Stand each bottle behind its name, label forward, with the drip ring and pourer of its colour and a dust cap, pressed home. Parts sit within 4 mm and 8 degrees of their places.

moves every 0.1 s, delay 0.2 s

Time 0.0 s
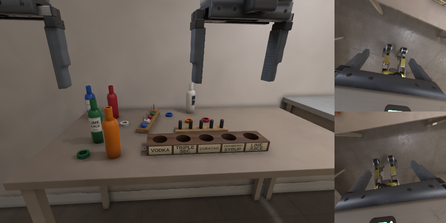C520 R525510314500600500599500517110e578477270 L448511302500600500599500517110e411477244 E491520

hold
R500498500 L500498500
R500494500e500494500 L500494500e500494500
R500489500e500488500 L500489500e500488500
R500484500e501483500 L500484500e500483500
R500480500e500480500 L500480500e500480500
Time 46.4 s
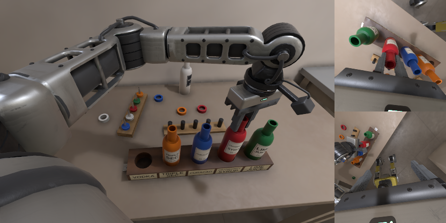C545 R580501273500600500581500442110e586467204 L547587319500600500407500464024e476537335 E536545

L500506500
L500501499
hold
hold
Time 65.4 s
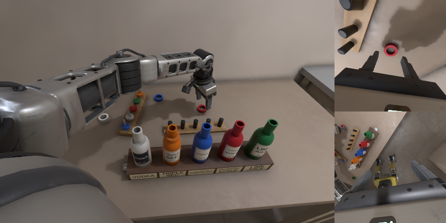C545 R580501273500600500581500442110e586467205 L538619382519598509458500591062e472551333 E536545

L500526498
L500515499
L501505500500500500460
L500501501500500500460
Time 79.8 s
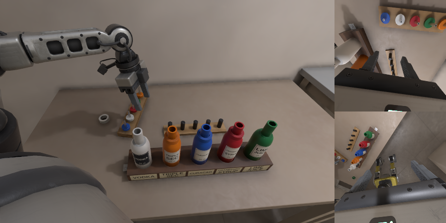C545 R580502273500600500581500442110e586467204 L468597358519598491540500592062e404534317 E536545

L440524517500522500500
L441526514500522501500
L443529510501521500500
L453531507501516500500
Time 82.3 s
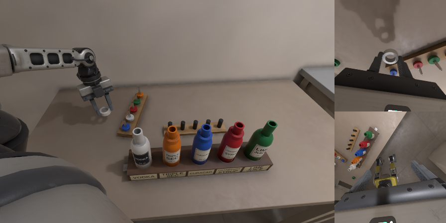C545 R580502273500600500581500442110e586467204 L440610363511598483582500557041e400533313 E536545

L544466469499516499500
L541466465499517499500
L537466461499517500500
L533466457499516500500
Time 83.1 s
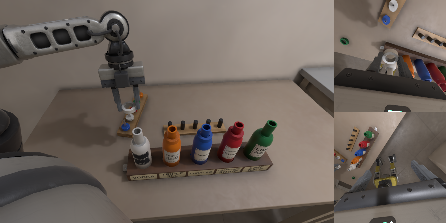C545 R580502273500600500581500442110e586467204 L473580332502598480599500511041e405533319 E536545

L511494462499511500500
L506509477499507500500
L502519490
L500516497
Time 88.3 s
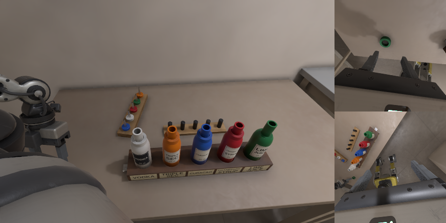C545 R580502273500600500581500442110e587467204 L412614300497592460600500491063e385514279 E536545

L496513497
L499503500500500500500
hold
hold
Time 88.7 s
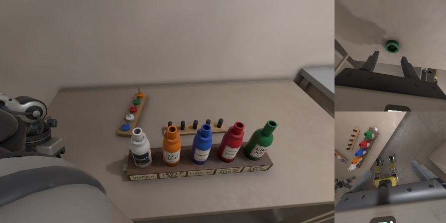C545 R580502273500600500581500442110e587467204 L411620298496591459600500491063e385515282 E536545

L502515501
L502528502
L501522502
L500509501500500500460
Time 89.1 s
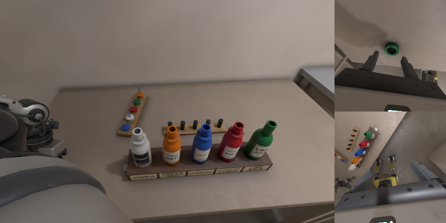C545 R580502273500600500581500442110e587467204 L411627299496591459600500491063e386518287 E536545

L500502500500500500460
L500500500500500500460
L500500500500500500490
L500498500500500500490
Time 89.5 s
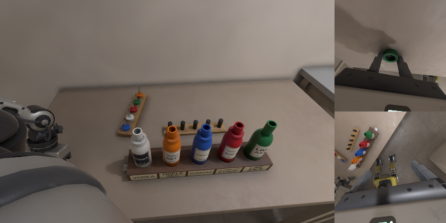C545 R580502273500600500581500442110e587467204 L411628299496591459600500491041e386519289 E536545

L501486500500500500490e496495487
L504472501
L516461506
L529456511
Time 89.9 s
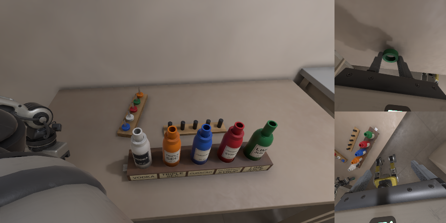C545 R580502273500600500581500442110e587467204 L412622299496591460600500491041e385517284 E536545

L540457515
L546461517
L550464517e504516522
L551465517e507520529
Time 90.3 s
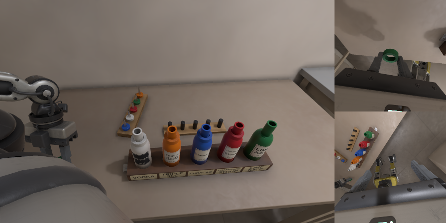C545 R580502273500600500581500442110e587467204 L430602306496591460600501491041e385516284 E536545

L552465516e511521535
L553465515
L554466514
L554467513
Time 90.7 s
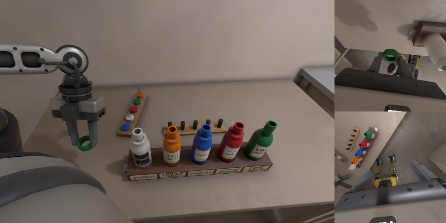C545 R580502273500600500581500442110e587467204 L449589312496591460600500491041e390525299 E536545

L557472512
L559478511
L561485511
L563490509
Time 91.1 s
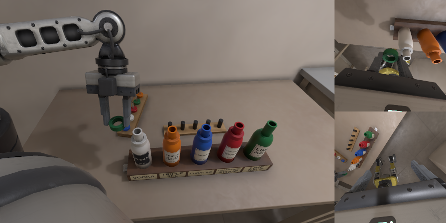C545 R580502273500600500581500442110e587467204 L476576319496591459600501491041e406533320 E536545

L564494507
L563495506
L563495505e562500519
L564495504
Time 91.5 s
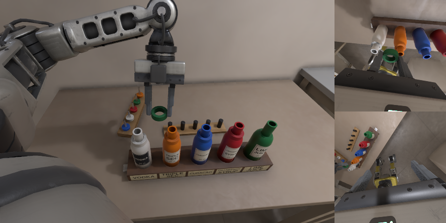C545 R580502273500600500581500442110e587467204 L500573321496591459600501491041e433538334 E536545

L564495502e560494507
L563496500e560486502
L563496499
L564496499
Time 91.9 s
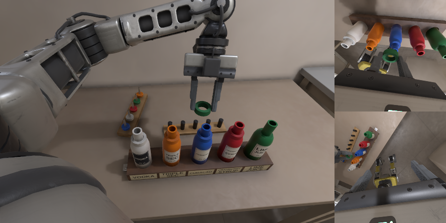C545 R580502273500600500581500442110e586467204 L528570322495591459600501491041e460534338 E536545

L564496497
L562499495
L557506495
L548515496
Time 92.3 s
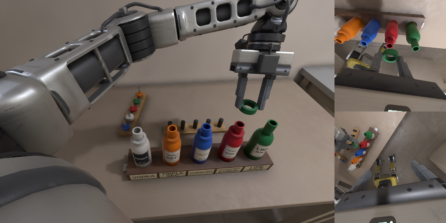C545 R580501273500600500581500442110e586467204 L558568320495591459600501491041e487530331 E536545

L529523498
L512526500
L503518502
L500507502
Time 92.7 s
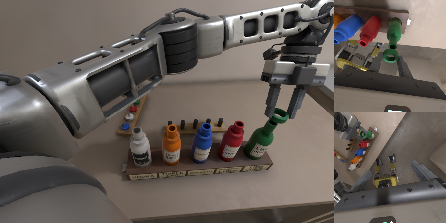C545 R580501273500600500581500442110e586467205 L569576319496591459600501491041e502531322 E536545

hold
hold
L499502501
L499503502
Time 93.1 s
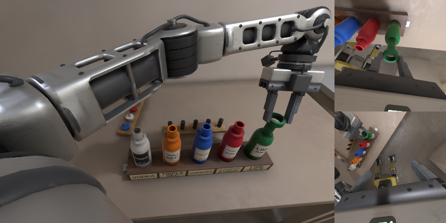C545 R580501273500600500581500442110e586467204 L569578319496591459600500491041e502532322 E536545

L500504502
L500506501
L500509500
L500511500
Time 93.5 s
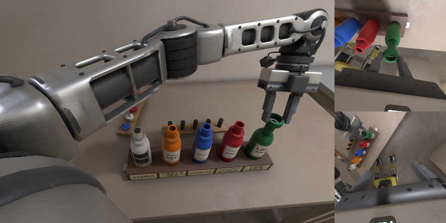C545 R580501273500600500581500442110e586467204 L569579320496591459600500491041e502533322 E536545

L500511500
L500511500
L500512500
L500512500
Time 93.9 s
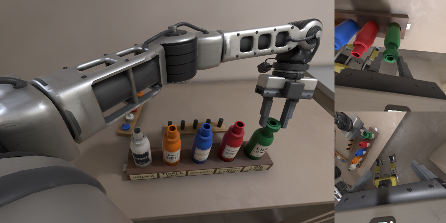C545 R580501273500600500581500442110e586467204 L569585320496591459600500491041e502536322 E536545

L500512500
L500511500
L500507500
hold
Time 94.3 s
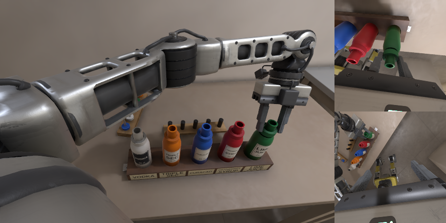C545 R580501273500600500581500442110e586467204 L569589320496591459600500491041e502538322 E536545

hold
L500501500500500500515
hold
hold
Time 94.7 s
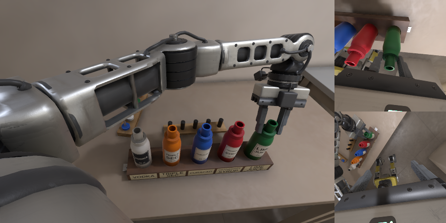C545 R580501273500600500581500442110e586467204 L569590320496591459600500491055e502538321 E536545

hold
L500492500
L500478500
L499466501500500500491
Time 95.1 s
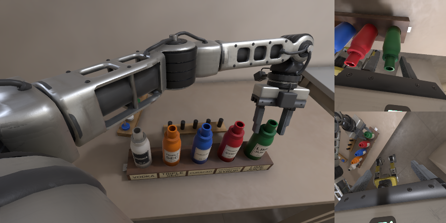C545 R580501273500600500581500442110e586467204 L569588320496591459600500491056e502538321 E536545

L497461502501500500500
L487468507502499500500
L471481515503498500500
L457496523504497499500
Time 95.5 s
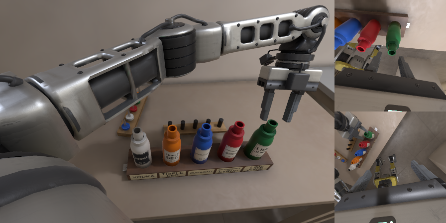C545 R580501273500600500581500442110e586467205 L566574321497592461600500492047e499531324 E536545

L448509527505496499500
L445516528506496500500
L445517529506497501500
L445517529506497501500e446502510
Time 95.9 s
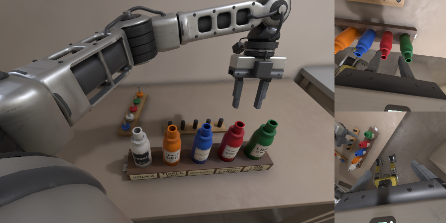C545 R580501273500600500581500442110e586467204 L545576332500595468600499497047e475533335 E536545

L445517529506496500500
L445517528506496500500
L445517528506496501500
L445517529506496501500
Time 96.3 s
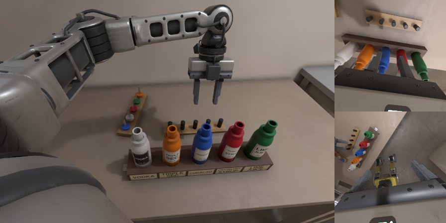C545 R580501273500600500581500442110e586467204 L521584344501597477600500503047e451535338 E536545

L444517529506496500500
L444517529506496501500
L445516529506496501500
L445517529506497501500
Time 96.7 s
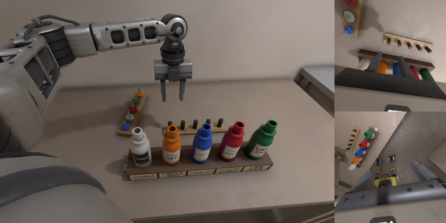C545 R580501273500600500581500442110e586467204 L494592358501599487600500510047e431536334 E536545

L445518529507497501500
L447521528507496501500
L450526526506496501500
L461530520504497501500
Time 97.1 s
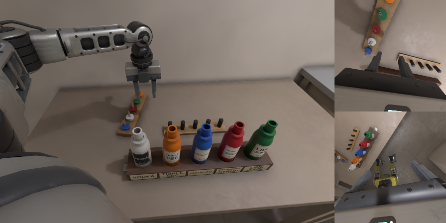C545 R580501273500600500581500442110e586467204 L471601371501600497599500515047e417536327 E536545

L478531511e496501497
L492524505e501501500
L499511502501500500500
hold
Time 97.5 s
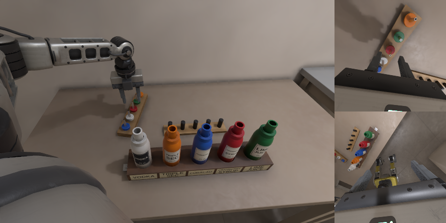C545 R580502273500600500581500442110e586467204 L462612375500600499599500517047e414537325 E536545

hold
hold
L500518500
L501533500
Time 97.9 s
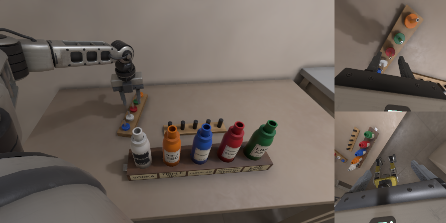C545 R580502273500600500581500442110e586467204 L462613375500600500599500517047e414538325 E536545

L501527500
L500511500500500500460
L500502500500500500460
L500500500500500500460
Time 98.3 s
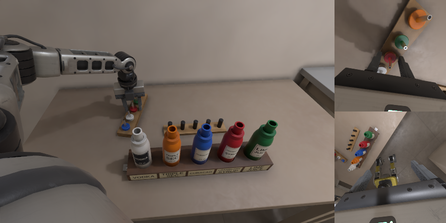C545 R580502273500600500581500442110e586467204 L462623375500600500599500517031e416541326 E536545

hold
L500497500
L500486500
L502473499
L508463495
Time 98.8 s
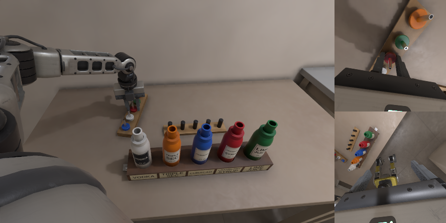C545 R580502273500600500581500442110e586467204 L462622375500600499599500517030e416540326 E536545

L516459490
L528462481
L539467473
L546472469
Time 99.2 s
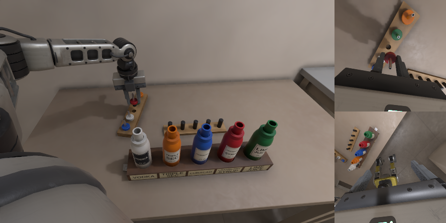C545 R580502273500600500581500442110e586467204 L469604370500600500599500517030e414536325 E536545

L548475468
L548476468
L548477468e528495514
L548476469e535493515
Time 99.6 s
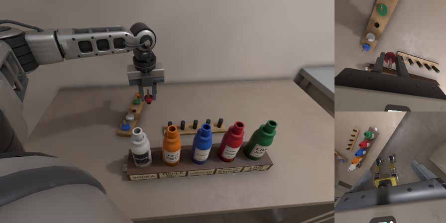C545 R580502273500600500581500442110e586467204 L489592357500600500599500517030e422536330 E536545

L548476468500500500500e539493514
L547477468
L547476468
L548476468
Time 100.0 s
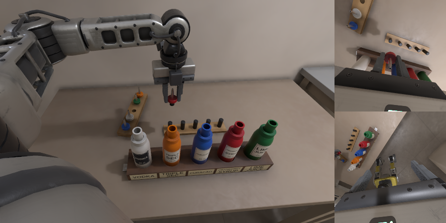C545 R580501273500600500581500442110e586467204 L508583345500600500599500517030e439532336 E536545

L548476468
L548478468
L547480469
L543489472
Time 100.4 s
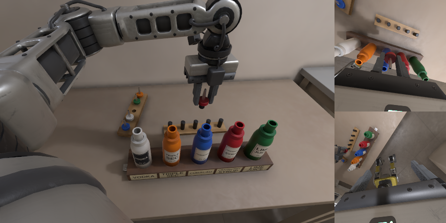C545 R580502273500600500581500442110e586467204 L531571329500600500598500517030e461528338 E536545

L535500477
L521513486
L509520494
L502515499
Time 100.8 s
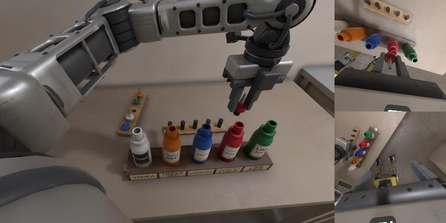C545 R580502273500600500581500442110e586467204 L546571320499600500599500517030e477528335 E536545

hold
hold
hold
L500501501
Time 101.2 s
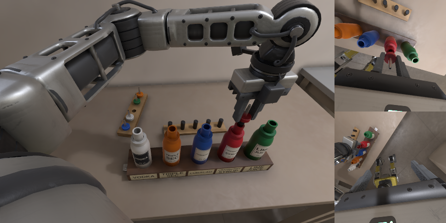C545 R580502273500600500581500442110e586467204 L547574319500600500599500517030e477529335 E536545

L500504501
L500509501
L500512500
L500514500
L500515500
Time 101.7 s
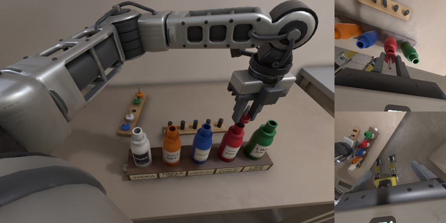C545 R580502273500600500581500442110e586467204 L547577320500600500599500517030e477531335 E536545

L500515500
L500514500
L499515500
hold
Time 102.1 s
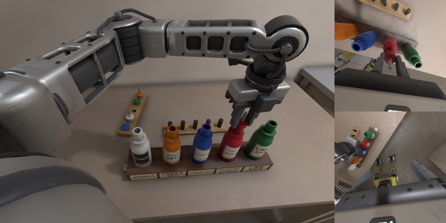C545 R580502273500600500581500442110e587467205 L547581320501600500599499517030e477533336 E536545

L499515500
hold
L499516500
L499518500
L499520500
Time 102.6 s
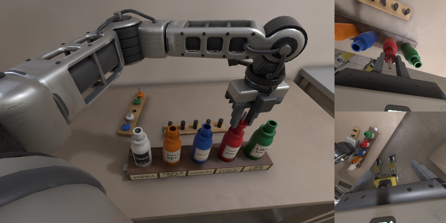C545 R580502273500600500581500442110e587467205 L547581320501600501599499517030e477533336 E536545

L500521500
L500522500
hold
hold
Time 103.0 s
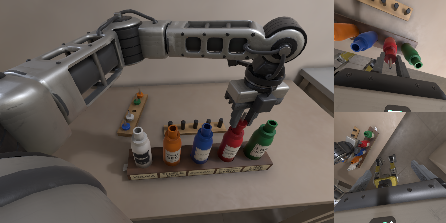C545 R580502273500600500581500442110e587467205 L547581320501600501599499517030e477533336 E536545

L500511500
L500503500499500501516
L500501500
L499499499
hold
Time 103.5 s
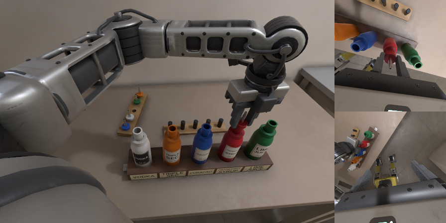C545 R580501273500600500581500442110e586467204 L547582320500600500599500517046e476533335 E536545

L500497500
L501486501
L500472500
L499462500
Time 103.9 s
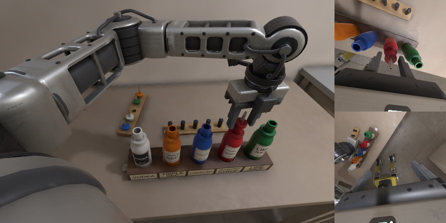C545 R580501273500600500581500442110e586467204 L547580320500600500599500517046e476532335 E536545

L495461502
L483474506
L469491511
L457507516
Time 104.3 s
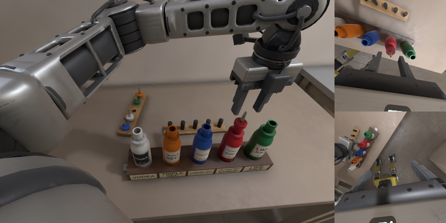C545 R580502273500600500581500442110e586467204 L545565320501600500599499517046e474525336 E536545

L449518519e445509507
L446524519
L446526518
L446526519
